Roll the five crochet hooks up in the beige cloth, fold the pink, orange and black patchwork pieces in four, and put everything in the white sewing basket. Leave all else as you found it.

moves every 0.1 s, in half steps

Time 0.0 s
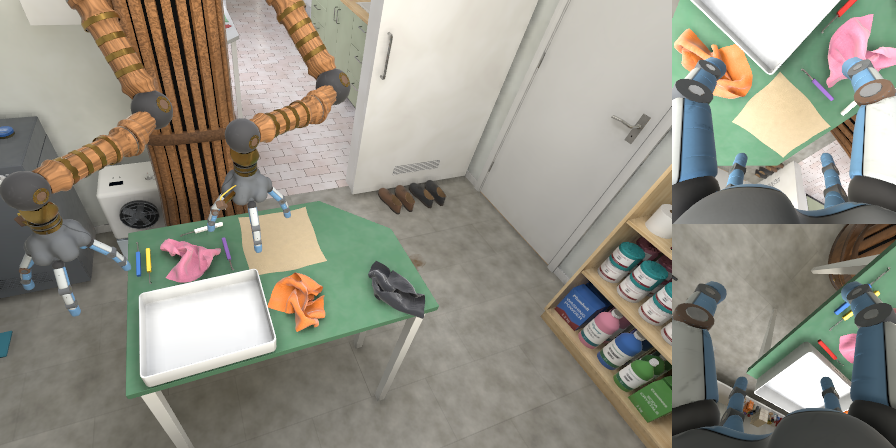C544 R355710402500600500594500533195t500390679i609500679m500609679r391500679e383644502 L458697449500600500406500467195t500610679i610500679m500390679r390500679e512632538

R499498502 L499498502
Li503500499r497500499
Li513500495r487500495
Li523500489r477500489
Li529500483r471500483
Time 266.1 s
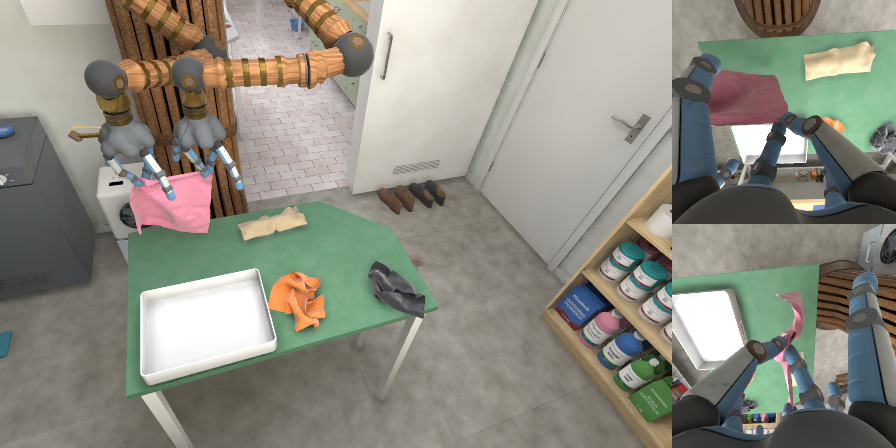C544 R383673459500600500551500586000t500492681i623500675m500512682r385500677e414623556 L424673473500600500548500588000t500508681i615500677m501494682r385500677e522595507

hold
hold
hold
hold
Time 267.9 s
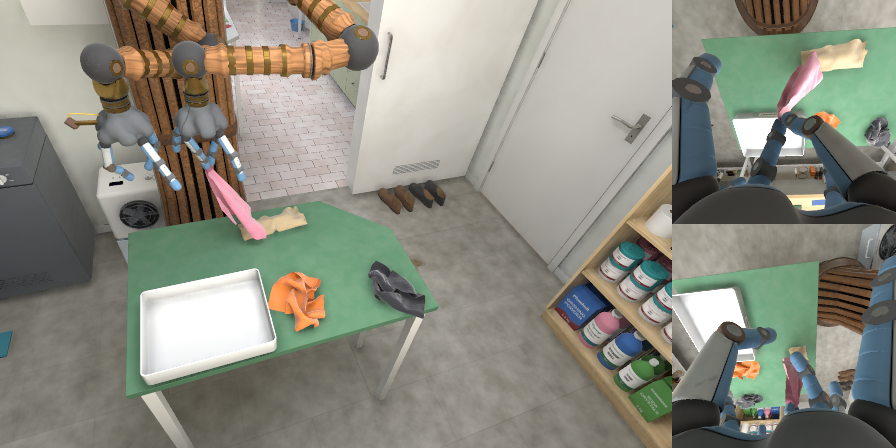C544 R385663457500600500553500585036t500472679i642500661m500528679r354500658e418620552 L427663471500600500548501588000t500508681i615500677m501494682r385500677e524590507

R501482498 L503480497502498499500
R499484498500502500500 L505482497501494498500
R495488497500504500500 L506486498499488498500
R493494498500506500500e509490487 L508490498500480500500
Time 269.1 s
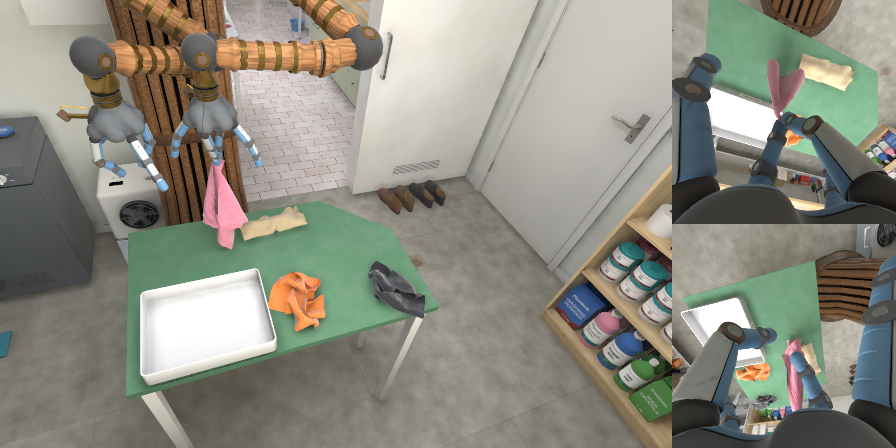C544 R382660455500600500563500577036t500472679i642500661m500528679r354500657e421618547 L435658469500600500506500600000t500508681i615500677m500494682r385500677e528592513

R489500499500506500500 L510496499500474500500
R489500499500506500500 L508494498500476500500
R492498500500506500500 L506496498500482500500
R494498500 L502498501499490498500
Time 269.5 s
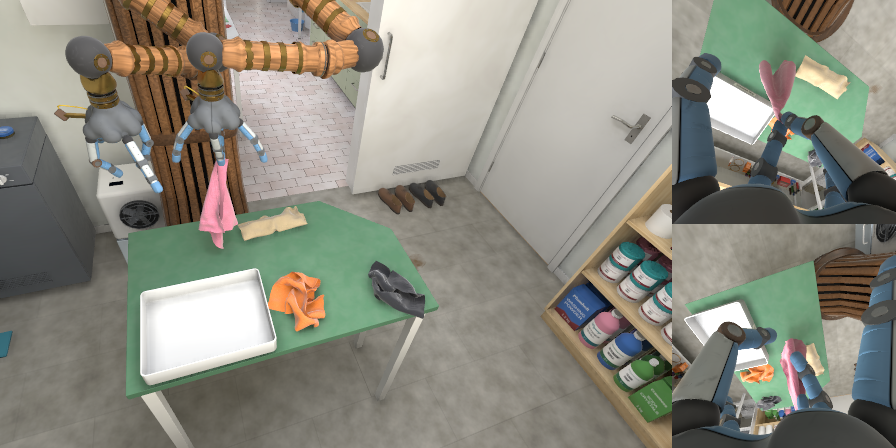C544 R381660454500600500567500574036t500472679i642500661m500528679r354500657e421617545 L437657468500600500487500599000t500508681i615500677m499494682r385500677e529594516

L501498502499496498500
R496500501 Le502494499
hold
hold
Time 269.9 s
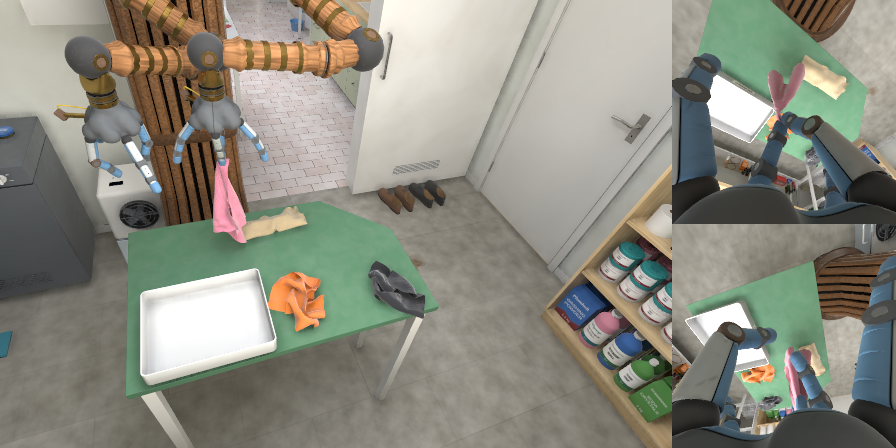C544 R381660454500600500568500574036t500472679i642500661m500528679r354500657e421617545 L438657468500600500484500599000t500508681i615500677m499494682r385500677e529594516

hold
hold
L496498501500498500500
hold
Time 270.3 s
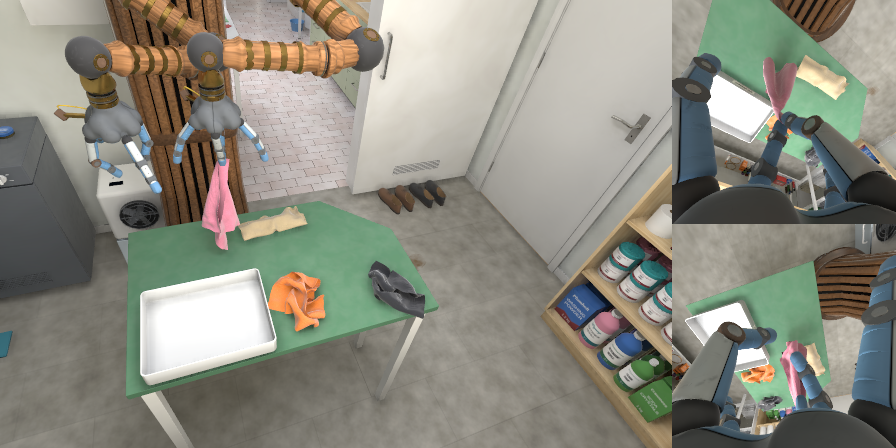C544 R381660454500600500568500574036t500472679i642500661m500528679r354500657e421617545 L438657468500600500484500599000t500508681i615500677m499494682r385500677e529594516

L496500501500500500500
hold
hold
hold
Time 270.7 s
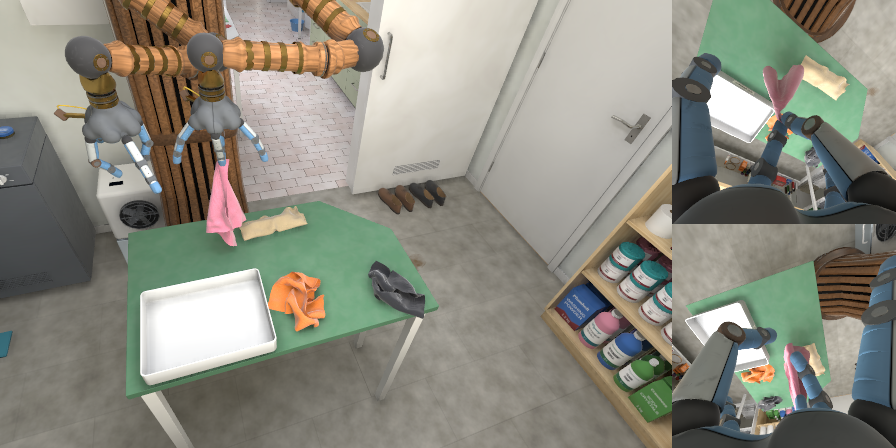C544 R381660454500600500568500574036t500472679i642500661m500528679r354500657e421617545 L438657468500600500484500599000t500508681i615500677m499494682r385500677e529594516

hold
hold
hold
hold
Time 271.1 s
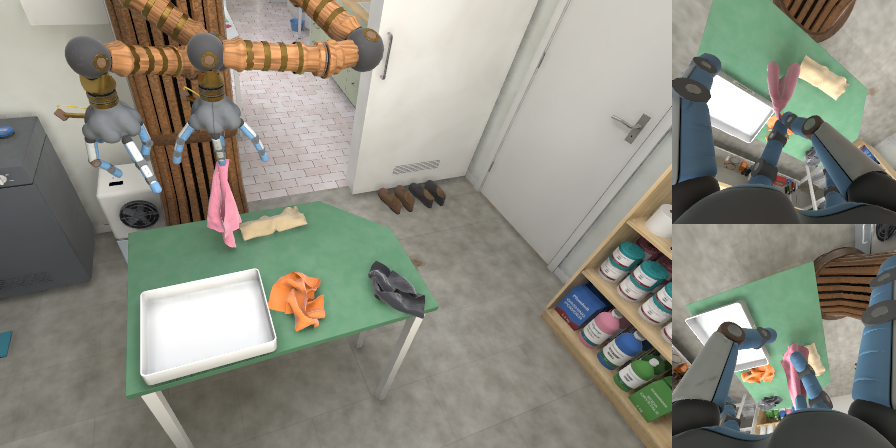C544 R381660454500600500568500574036t500472679i642500661m500528679r354500657e421617545 L438657468500600500484500599000t500508681i615500677m499494682r385500677e529594516

hold
hold
hold
hold
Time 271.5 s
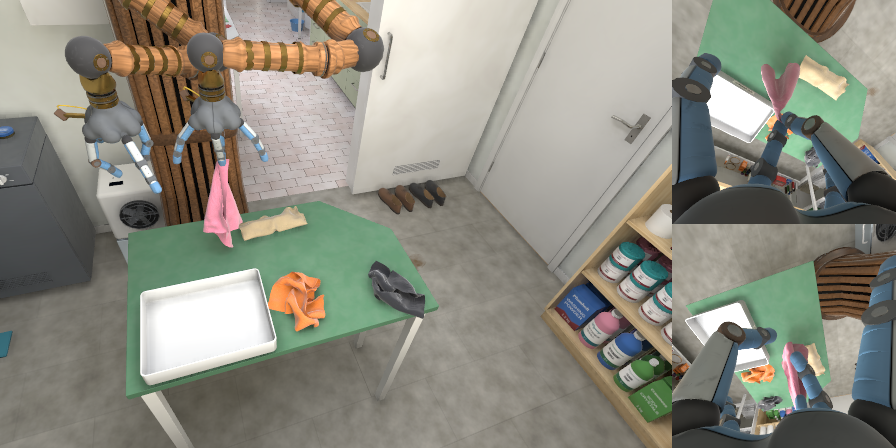C544 R381660454500600500568500574036t500472679i642500661m500528679r354500657e421617545 L438657468500600500484500599000t500508681i615500677m499494682r385500677e529594516

hold
hold
hold
hold
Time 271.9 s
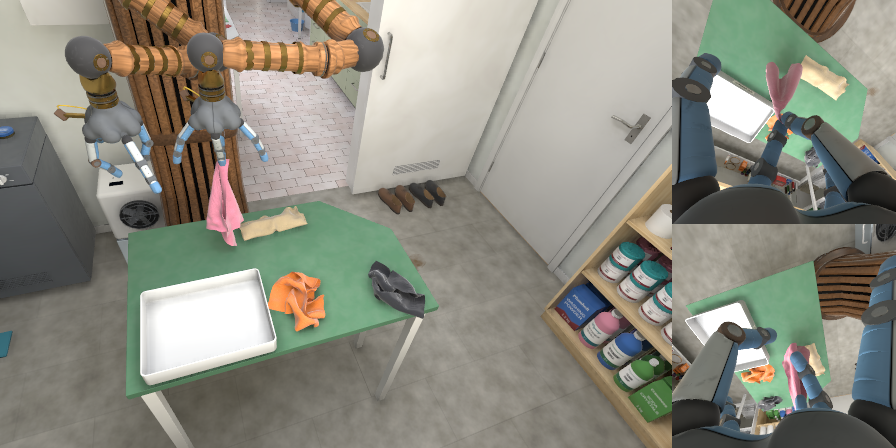C544 R381660454500600500568500574036t500472679i642500661m500528679r354500657e421617545 L438657468500600500484500599000t500508681i615500677m499494682r385500677e529594516

hold
hold
hold
hold
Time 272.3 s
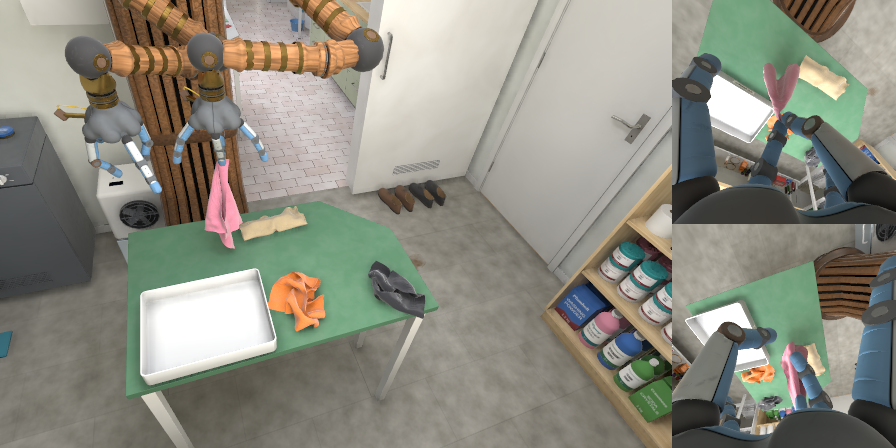C544 R381660454500600500568500574036t500472679i642500661m500528679r354500657e421617545 L438657468500600500484500599000t500508681i615500677m499494682r385500677e529594516

hold
hold
hold
hold
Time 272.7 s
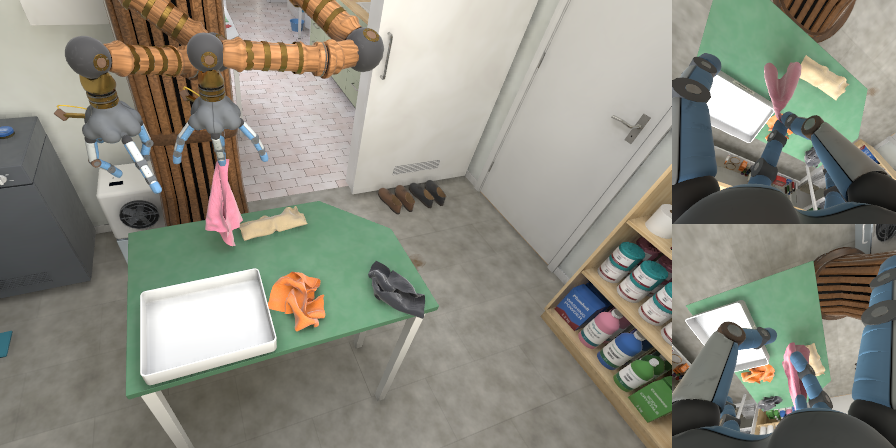C544 R381660454500600500568500574036t500472679i642500661m500528679r354500657e421617545 L438657468500600500484500599000t500508681i615500677m499494682r385500677e529594516

hold
hold
hold
hold
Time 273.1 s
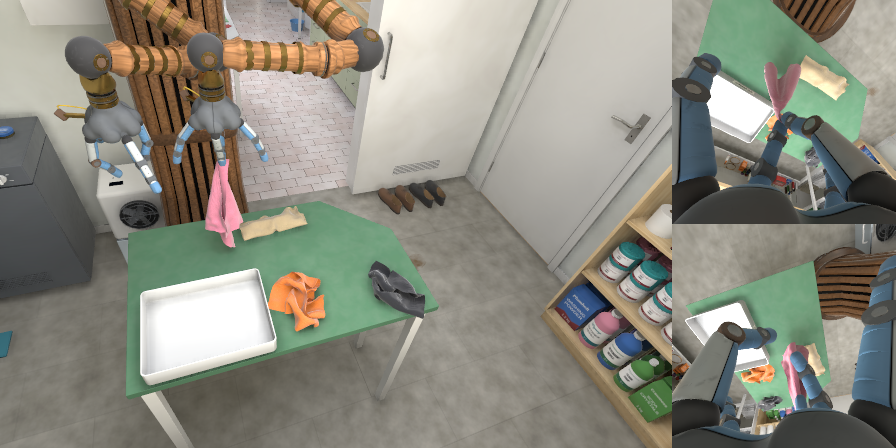C544 R381660454500600500568500574036t500472679i642500661m500528679r354500657e421617545 L438657468500600500484500599000t500508681i615500677m499494682r385500677e529594516

hold
hold
hold
hold
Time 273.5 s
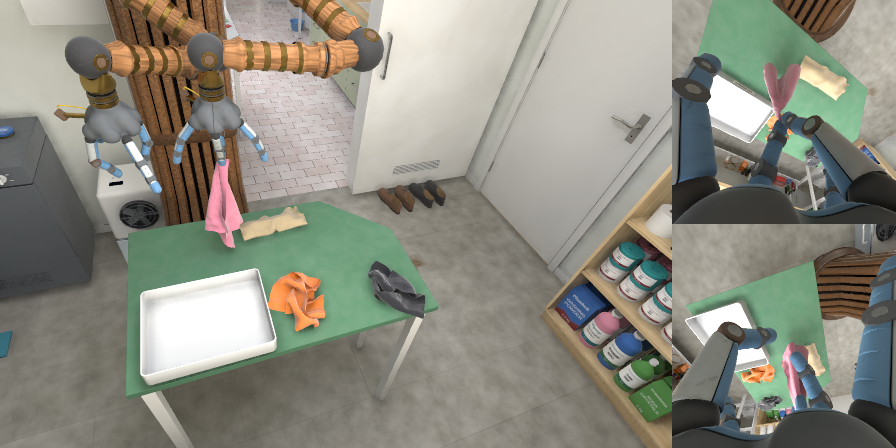C544 R381660454500600500568500574036t500472679i642500661m500528679r354500657e421617545 L438657468500600500484500599000t500508681i615500677m499494682r385500677e529594516

hold
hold
hold
hold
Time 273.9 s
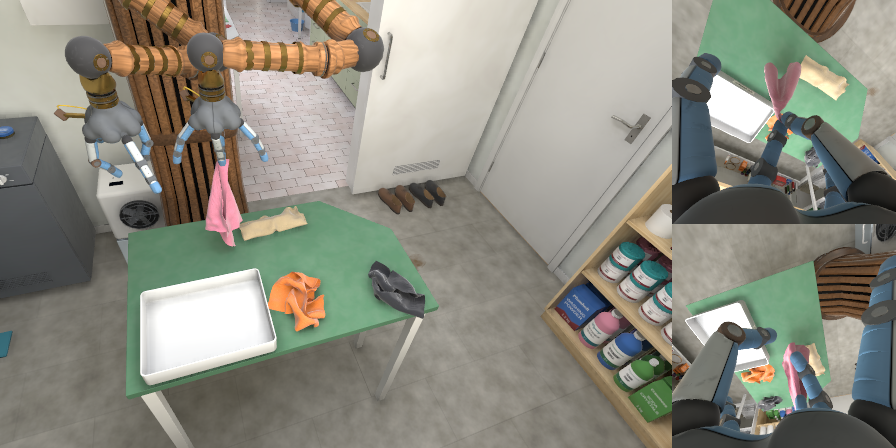C544 R381660454500600500568500574036t500472679i642500661m500528679r354500657e421617545 L438657468500600500484500599000t500508681i615500677m499494682r385500677e529594516

Re495508497
Re483522498
Re475532499
Re474532497
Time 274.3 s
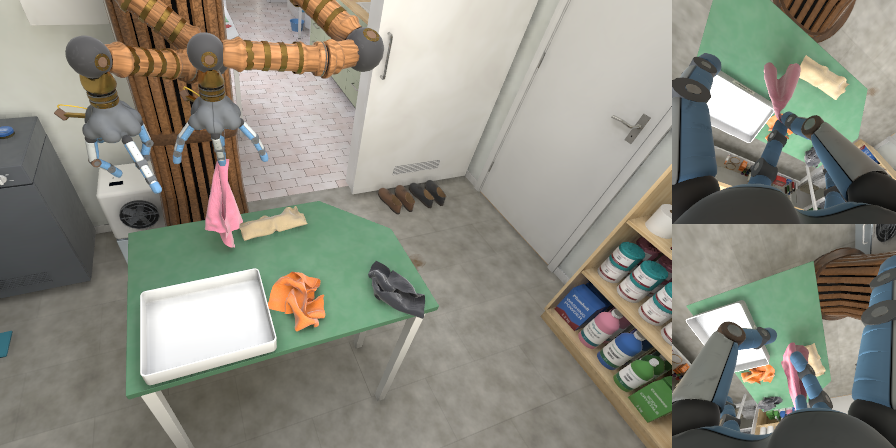C544 R381660454499600500568500574036t500472679i642500661m500528679r354500657e418621546 L438657468500600500484500599000t500508681i615500677m499494682r385500677e529594516

Rt500501500i504500496m500498500e476530494
R496500499497502497500i504500497m500497499 L496496501500502500500
R495502495497506495500t500505498i502500498m500491496r502500502e513488494 L496492501500504500500
R492504488494512491500t500502500i504500496m500498500r501500500 L496488501500506500500
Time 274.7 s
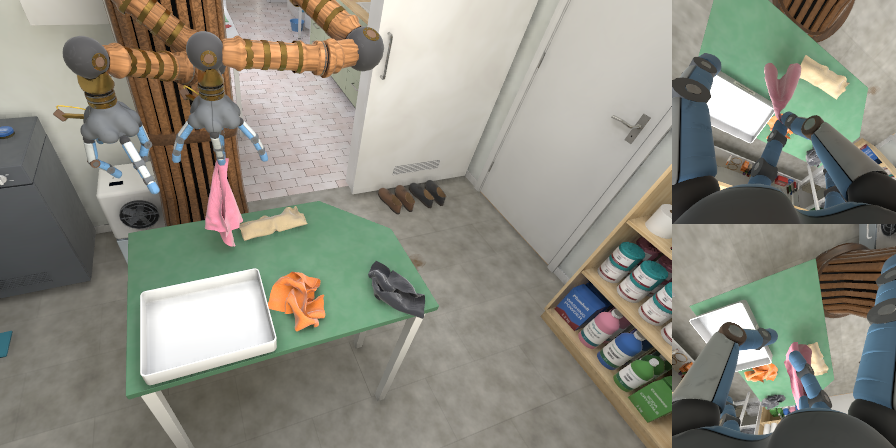C544 R380660453501600498569500572031t500474678i644500660m500524678r354500658e416624545 L438657468500600500485500599000t500508681i615500677m499494682r385500677e529593515

R491508482490518486500t500504498i501500499m500494497r501500501 L494484502500508500500
R488510478487522483500t500498501i502500498m500503502r499500499 L492480500500512500500
R486510477487524483500t500501499i500501500m500498499 L492478500500514500500
R487510476487526483500t500506497i494500505m500492496r501500501e520478488 L492478500500514500500
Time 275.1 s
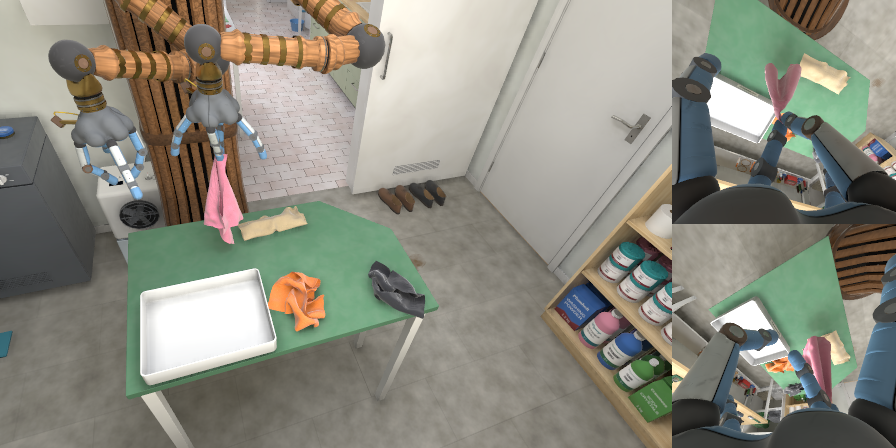C544 R379662447513598488581496559026t500476677i645500658m500522677r356500660e419621543 L437652467500600500495500600000t500508681i615500677m499494682r385500677e529591514

R489510476485526481500t500499501i501500500m500502501r498500498e518478491 L492480500500512500500
R489510476485524481500t500499501i501500499m500500501e505494495 L494480500500512500500
R487510476485524483500t500502499i497500502m500495498r501500500e501500496 L494480500500514500500
R490510478487524483500t500499501i502500498m500504502r496500496 L492478500500514500500
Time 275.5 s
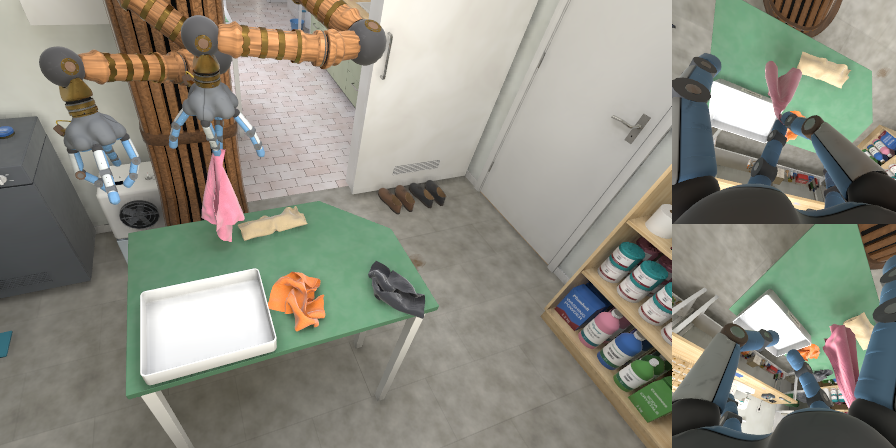C544 R378665442522595476589491545023t500477677i644500659m500520677r358500661e421618542 L436649467500600500504500600000t500508681i615500677m500494682r385500677e529588512

R492510477488522480500 L492480500499514498500
R492512479492522477500r495500496 L494482500499514498500
R493516481496520476500r495500496 L491482498502512499500e499480488
R495518483497518474500r496500496 L491482498502512499500
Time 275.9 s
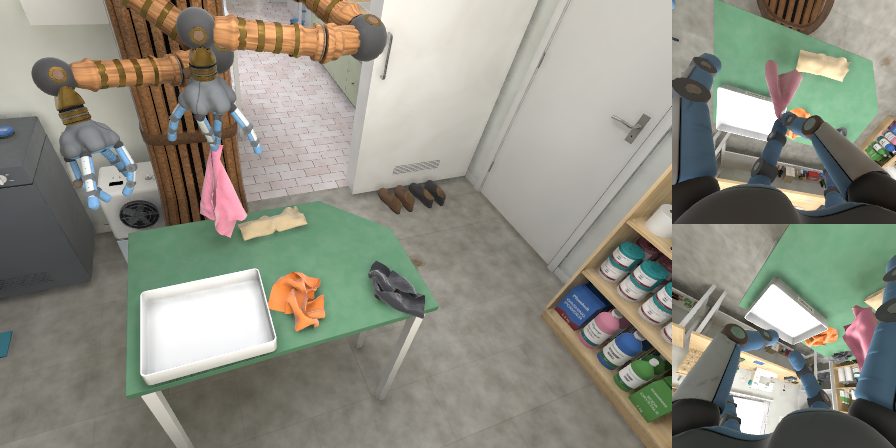C544 R377668436534588466592476530029t500476678i646500657m500524679r355500659e424615537 L435644466500600500515500599000t500508681i615500677m500494682r385500677e529584509

R496518485498518471500r498500498 L493482498500514500500
R496516486498518471500r498500498 L492484500500514500500
R498516486499518473500r496500497e507480448 L492484500500514500500
R498518486499516473500e506480445 L492484500500514500500
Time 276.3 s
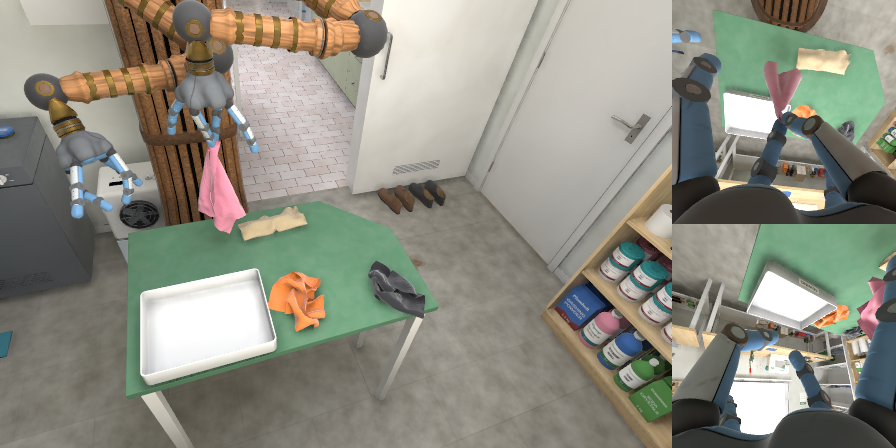C544 R378671432545580460589459519029t500475679i646500657m500524679r356500659e426611527 L434641466500600500524500597000t500508681i615500677m500494682r385500677e528581507

R498518486500516471500r498500498 L492482500500514500500
R496518486500518471500 L492482500500514500500
R496518485501518473500 L492484500500514500500
R498518486501516473500 L492484500500514500500
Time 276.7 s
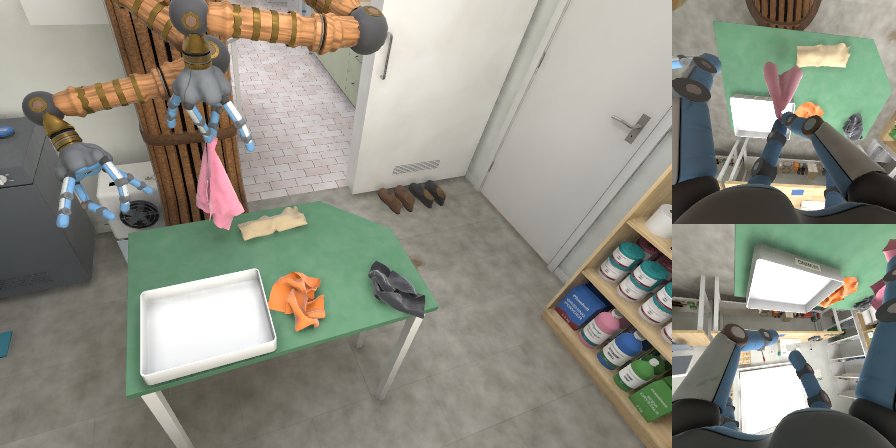C544 R378675428557568453578438506029t500475679i646500657m500524679r354500657e425608515 L433638466500600500536500593000t500508681i615500677m500494682r385500677e528578505

R498516486500516471500e490502461 L492484500500514500500
R499516490503514472500e482518478 L494486500500510500500
R500518494507510473500e479522477 L494490502500508500500
R503518497514504474500e475528476
